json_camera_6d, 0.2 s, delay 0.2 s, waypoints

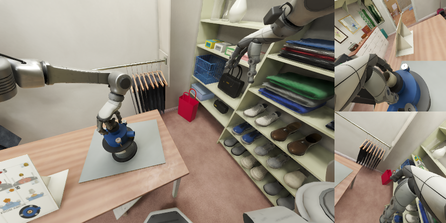R 260 -145 409, 0 73 68, -13 -67 73, 104, tips 9 -10 133, 25 112 135, 7 113 135, -11 113 131. L -278 73 567, -1 73 68, 55 -56 61, 66, tips 12 -10 134, 26 -92 136, 7 -92 135, -11 -44 71. Base. Camera 699, 0 -73 -68
{"right": {"position": [0.260, -0.145, 0.409], "rotation": [-0.991, 0.090, -0.099, -0.134, -0.672, 0.728], "gripper": 0.104, "thumb": [0.009, -0.010, 0.133], "index": [0.025, 0.112, 0.135], "middle": [0.007, 0.113, 0.135], "ring": [-0.011, 0.113, 0.131]}, "left": {"position": [-0.278, 0.073, 0.567], "rotation": [-0.832, -0.381, 0.404, 0.555, -0.563, 0.612], "gripper": 0.066, "thumb": [0.012, -0.010, 0.134], "index": [0.026, -0.092, 0.136], "middle": [0.007, -0.092, 0.135], "ring": [-0.011, -0.044, 0.071]}, "base": [0.000, 0.000, 0.000]}

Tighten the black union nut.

{"right": {"position": [0.260, -0.145, 0.409], "rotation": [-0.991, 0.091, -0.098, -0.134, -0.673, 0.728], "gripper": 0.104, "thumb": [0.009, -0.010, 0.133], "index": [0.025, 0.112, 0.135], "middle": [0.007, 0.113, 0.135], "ring": [-0.011, 0.113, 0.131]}, "left": {"position": [-0.280, 0.073, 0.568], "rotation": [-0.996, -0.059, 0.068, 0.090, -0.677, 0.730], "gripper": 0.067, "thumb": [0.012, -0.010, 0.134], "index": [0.026, -0.092, 0.136], "middle": [0.007, -0.092, 0.135], "ring": [-0.011, -0.044, 0.070]}, "base": [0.000, 0.000, 0.000]}
